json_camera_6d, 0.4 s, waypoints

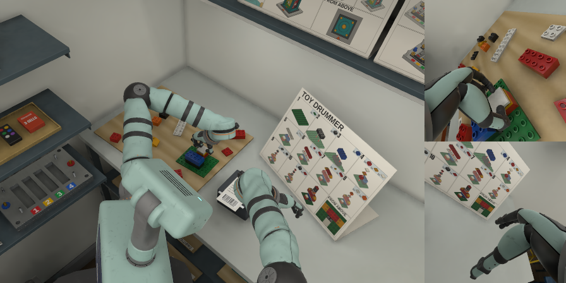R 186 205 1121, -1 69 73, 98 -15 16, 81, tips 13 -10 103, 18 89 104, 3 90 105. L -37 30 1480, 0 69 73, 82 42 -39, 18, tips 13 -17 90, 14 -56 92, 5 -38 53. Base. Camera 1140, 1 -69 -73
{"right": {"position": [0.186, 0.205, 1.121], "rotation": [-0.221, -0.710, 0.669, 0.975, -0.153, 0.161], "gripper": 0.081, "thumb": [0.013, -0.010, 0.103], "index": [0.018, 0.089, 0.104], "middle": [0.003, 0.090, 0.105]}, "left": {"position": [-0.037, 0.030, 1.480], "rotation": [0.572, -0.595, 0.565, 0.820, 0.418, -0.390], "gripper": 0.018, "thumb": [0.013, -0.017, 0.090], "index": [0.014, -0.056, 0.092], "middle": [0.005, -0.038, 0.053]}, "base": [0.000, 0.000, 0.000]}

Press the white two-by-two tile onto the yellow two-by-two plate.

{"right": {"position": [0.186, 0.205, 1.122], "rotation": [-0.221, -0.709, 0.669, 0.975, -0.152, 0.161], "gripper": 0.081, "thumb": [0.013, -0.010, 0.103], "index": [0.018, 0.089, 0.104], "middle": [0.003, 0.090, 0.105]}, "left": {"position": [-0.038, 0.030, 1.480], "rotation": [0.572, -0.594, 0.566, 0.820, 0.419, -0.389], "gripper": 0.022, "thumb": [0.013, -0.014, 0.090], "index": [0.014, -0.060, 0.092], "middle": [0.005, -0.038, 0.053]}, "base": [0.000, 0.000, 0.000]}
